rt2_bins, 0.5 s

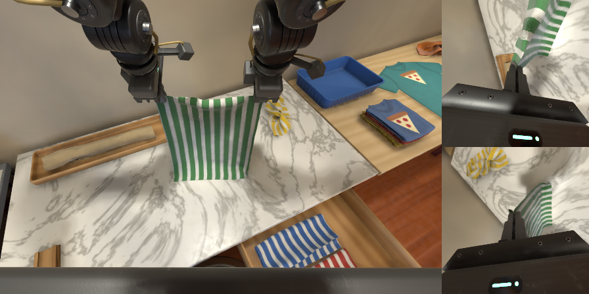R 513 -91 1133, 35 0 -94, -94 1 -35, 2. L 512 147 1133, 36 -1 -93, -93 0 -36, 2. Base. Head 0 54. Camera 122 0 1463, 58 0 -81, 0 -100 0

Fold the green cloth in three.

0 149 128 169 128 106 128 255 151 128 169 128 106 128 255 128 128 128 128 128
